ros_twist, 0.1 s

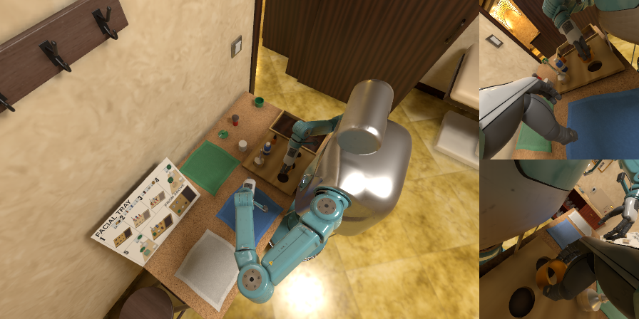R 234 -53 89, 0 -1 -100, 3 100 -1, 53, tips 15 11 124, 21 79 125, 4 80 125. L 330 200 163, 1 0 -100, -35 94 0, 70, tips 15 -4 125, 21 -89 126, 4 -90 125. Base. Camera 198 559 1223, 21 -41 -89, -88 -48 1

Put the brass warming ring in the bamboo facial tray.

right_twist: {linear: {x: -0.011, y: 0.085, z: -0.044}, angular: {x: 0.00, y: 0.00, z: 0.00}}
right_gripper: {position: 0.038}
right_thumb: {thumb_x: 0.000, thumb_y: 0.000, thumb_z: 0.000}
right_index: {index_x: 0.000, index_y: 0.000, index_z: 0.000}
right_middle: {middle_x: 0.000, middle_y: 0.000, middle_z: 0.000}
left_twist: {linear: {x: 0.000, y: 0.000, z: 0.000}, angular: {x: 0.00, y: 0.00, z: 0.00}}
left_gripper: {position: 0.070}
left_thumb: {thumb_x: 0.000, thumb_y: 0.000, thumb_z: 0.000}
left_index: {index_x: 0.000, index_y: 0.000, index_z: 0.000}
left_middle: {middle_x: 0.000, middle_y: 0.000, middle_z: 0.000}
cmd_vel: {linear: {x: 0.000, y: 0.000}, angular: {z: 0.00}}
